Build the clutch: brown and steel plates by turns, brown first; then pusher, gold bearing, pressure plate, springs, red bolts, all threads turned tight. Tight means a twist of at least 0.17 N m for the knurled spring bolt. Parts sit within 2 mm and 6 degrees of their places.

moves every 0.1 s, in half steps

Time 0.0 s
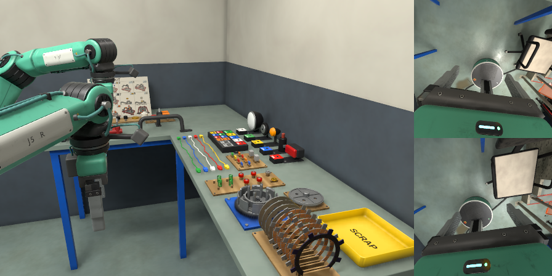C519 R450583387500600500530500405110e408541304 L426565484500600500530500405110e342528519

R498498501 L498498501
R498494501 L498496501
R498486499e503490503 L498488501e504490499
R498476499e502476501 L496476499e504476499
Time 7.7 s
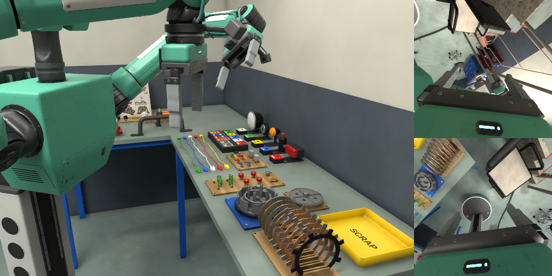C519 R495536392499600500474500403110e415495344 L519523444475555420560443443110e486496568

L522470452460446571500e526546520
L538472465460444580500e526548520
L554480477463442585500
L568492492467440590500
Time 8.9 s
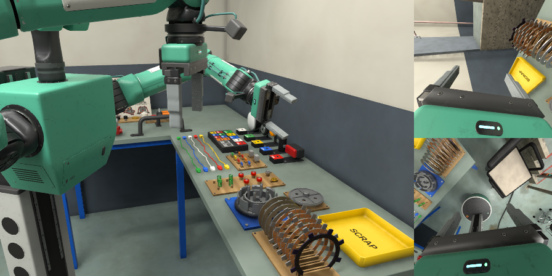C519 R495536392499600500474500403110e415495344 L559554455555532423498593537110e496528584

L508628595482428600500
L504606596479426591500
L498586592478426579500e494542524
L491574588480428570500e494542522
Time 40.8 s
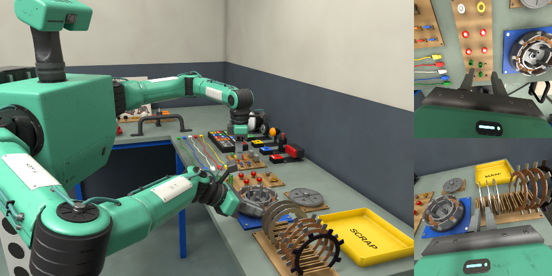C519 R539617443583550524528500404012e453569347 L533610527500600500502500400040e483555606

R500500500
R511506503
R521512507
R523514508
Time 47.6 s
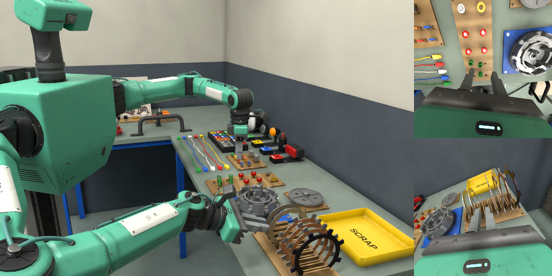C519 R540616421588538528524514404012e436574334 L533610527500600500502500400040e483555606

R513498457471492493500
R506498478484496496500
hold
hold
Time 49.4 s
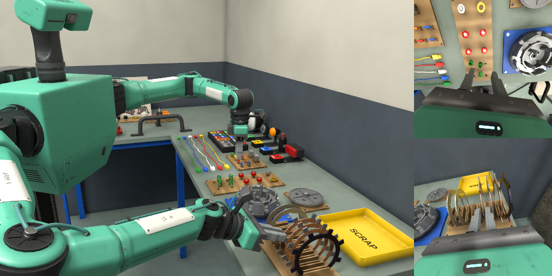C519 R549619418589539526528500404012e440571336 L533610527500600500502500400040e483555606

R498498499500500500488
R498498499
hold
hold
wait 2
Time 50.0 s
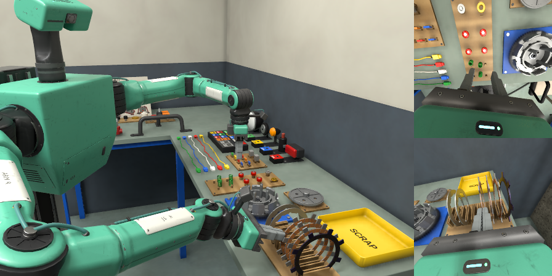C519 R549619418589539526528500404001e440571336 L533610527500600500502500400040e483555606

R498474501
R498446501
R496422501
R496410499e503432497
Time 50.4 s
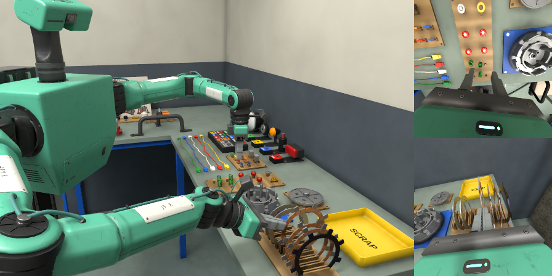C519 R549610418588539526528500404001e440564335 L533610527500600500502500400040e483555606

R498400499
R497400503502500501500
R491414519513504503500e504448505
R485432537524508506500
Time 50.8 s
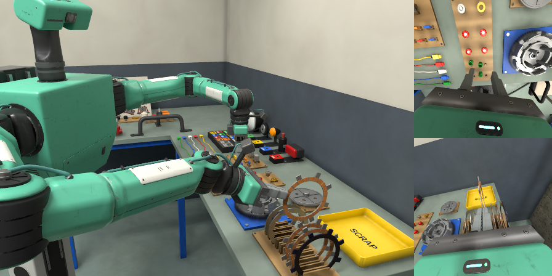C519 R549589419588539526526505404001e440549335 L533610527500600500502500400040e483555606

R481466553535512507500
R478496564546514508500
R477512568548514510500
R475512569548516510500e531570531
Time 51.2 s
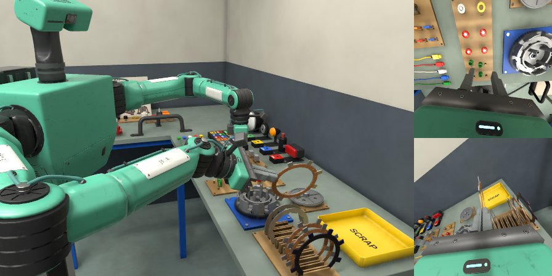C519 R545586433589536529515536408001e445558339 L533610527500600500502500400040e483555606

R474514570548516508500e531572537
R474516571548516508500e530578541
R476522571548516510500
R476528571548514510500
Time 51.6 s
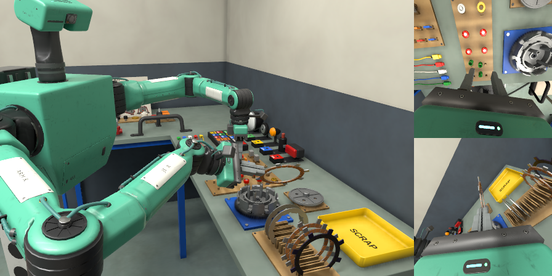C519 R540590449590532530500568426001e452575347 L533610527500600500502500400040e483555606

R474534571548514508500
R474538570546516508500e509600564
R474542571546516510500e505596571
R476542571548514508500e496598576
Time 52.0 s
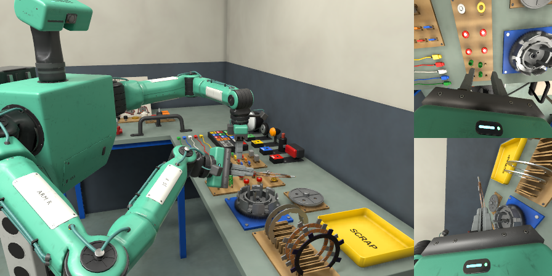C519 R535599465592527529487589456001e454597362 L533610527500600500502500400040e483555606

R476544571548514508500e487600580
R475544569546514508500e471610591
R480550555535512507500e454608583
R486558533522508504500e443592563
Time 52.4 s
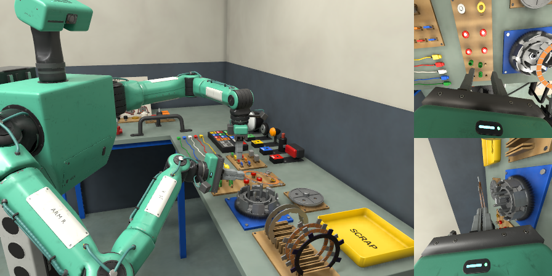C519 R531609480593524528479597489001e448621380 L533610527500600500502500400040e484555606

R492554515511504501500e447568540
R495544504e464540518
R498524499
hold
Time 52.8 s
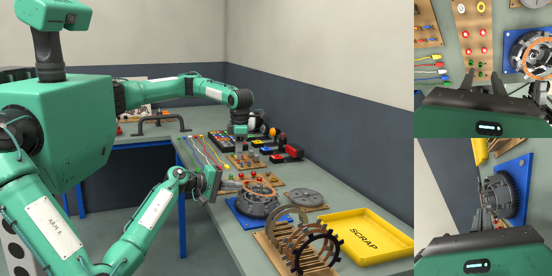C519 R530619482594523527478597494001e440631386 L533610527500600500502500400040e484555606

R498498499
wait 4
R497498497
hold
R497498497502500499500
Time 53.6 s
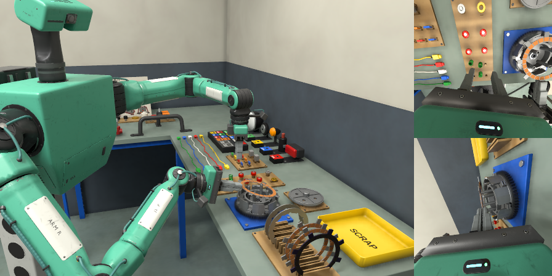C519 R530619482593523527478597494001e440631386 L533610527500600500502500400040e484555606

hold
hold
R500506500
R500518500
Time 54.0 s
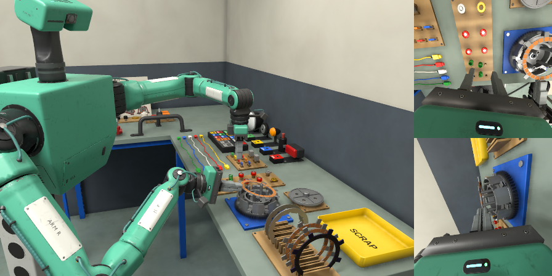C519 R530619482593523527478597494001e439631386 L533610527500600500502500400040e484555606

R498522499
R498520499500500500511e482516509
R498512499
hold
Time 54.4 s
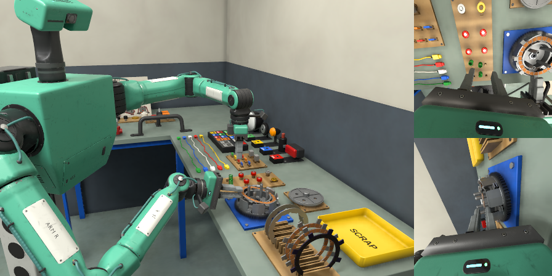C519 R530624482593523527477597494013e436634387 L533610527500600500502500400040e484555606

hold
hold
hold
R486496495
R477492492
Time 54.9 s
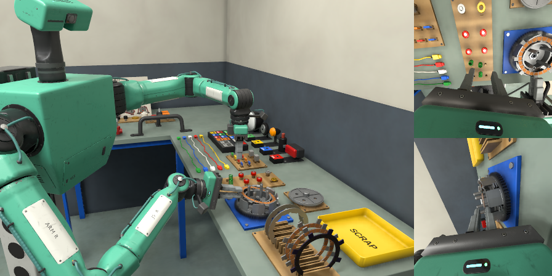C519 R530624482594523527478597494013e435634387 L533610527500600500502500400040e484555606

R472488481491498498500
R473486470481494497500
R487484460468488496500e524454435
R501482452459482495500e537432423
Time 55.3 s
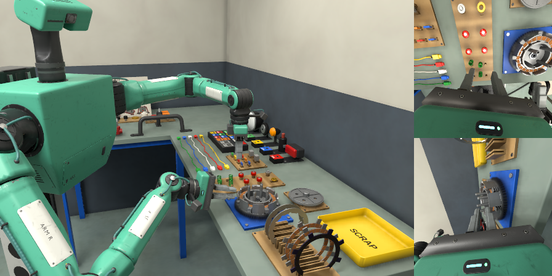C519 R524622476593525528480596479012e436630378 L533610527500600500502500400040e484555606

R507484448453480494500e536424421
R507484448452482492500e532420427
R507482448452482492500
R507482448453480494500
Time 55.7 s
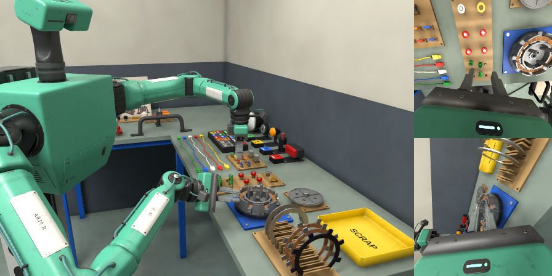C519 R526618465590532531490582444012e443613361 L533610527500600500502500400040e484555606

R511486449453480494500
R515490450453482494500e520412453
R520494453453482494500e520412461
R527498453453482494500e516418469
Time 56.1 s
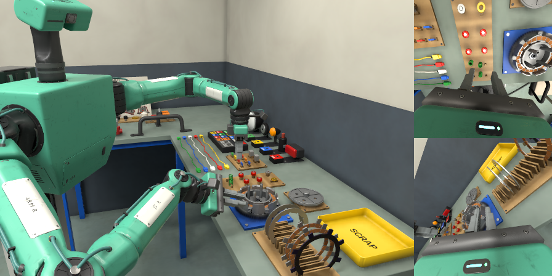C519 R530617454586539531504557418012e446594350 L533610527500600500502500400040e484555606

R527500455453482494500e514424475
R527498455453480494500e514426482
R527500455453482494500e512426484
R525500456453482494500
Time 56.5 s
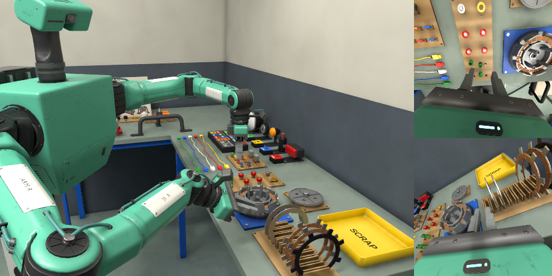C519 R536617444584547528519523405012e449578345 L533610527500600500502500400040e483555606

R521500463462484496500
R515500473472488497500
R508498485485494498500
hold
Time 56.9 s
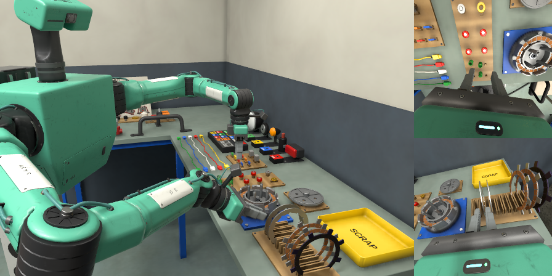C519 R540618438583551525528501404012e450569344 L533610527500600500502500400040e483555606

hold
hold
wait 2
R496498501
hold
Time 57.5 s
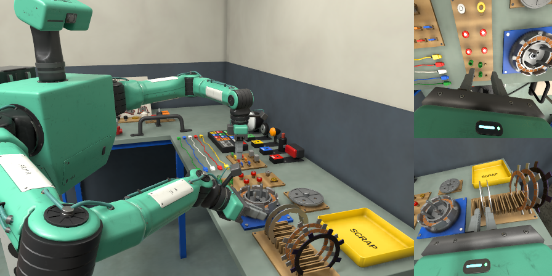C519 R540618438583551525528501404012e450569344 L533610527500600500502500400040e483555606

hold
hold
R509506504
R522514506
R527516507498500499500
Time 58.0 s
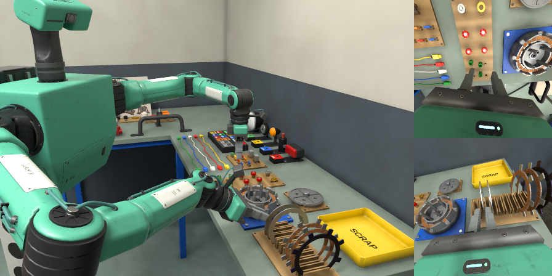C519 R543619439583551525528501404012e452570346 L533610527500600500502500400040e483555606

R522514506
R511508503
Re505496505
hold
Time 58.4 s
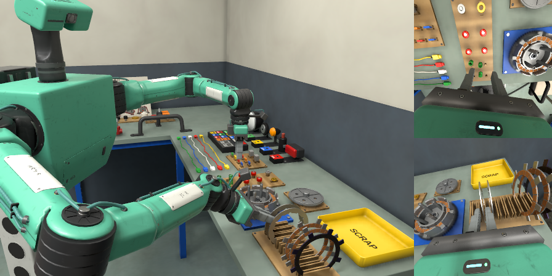C519 R547622440583551524528500404012e454571348 L533610527500600500502500400040e483555606

R498496499500500500488
hold
hold
hold
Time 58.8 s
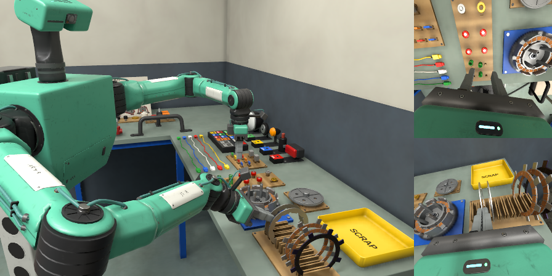C519 R547621440583550524528500404002e454570348 L533610527500600500502500400040e483555606

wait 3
R498500499
hold
R497500497
hold
hold
R498500499
R498496499
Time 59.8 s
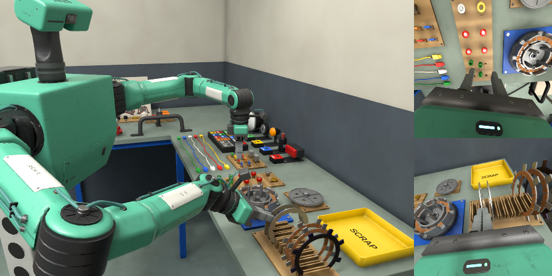C519 R546621440583550524528500404002e453571348 L533610527500600500502500400040e483555606

R498476499
R498450499
R498424499e503452497
R497412503504502499500e503442497
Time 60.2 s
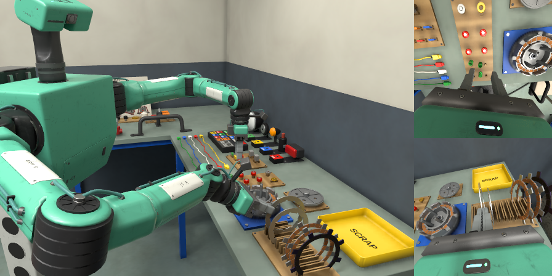C519 R547612439583551524528500404002e454564347 L533610527500600500502500400040e483555606

R492424517517508502500
R487448528530512504500
R485474537541516505500
R484492540545518504500
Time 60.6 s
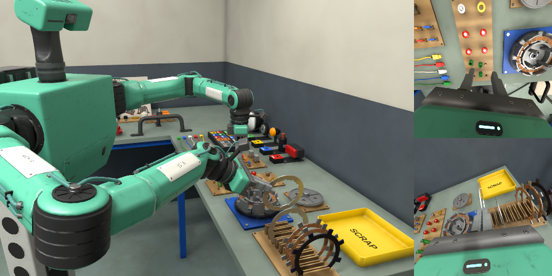C519 R545600445583548527519520404002e454564348 L533610527500600500502500400040e483555606

R483500542547518504500e505568519
R481500545547518504500
R481502545545518506500
R483504544545518506500
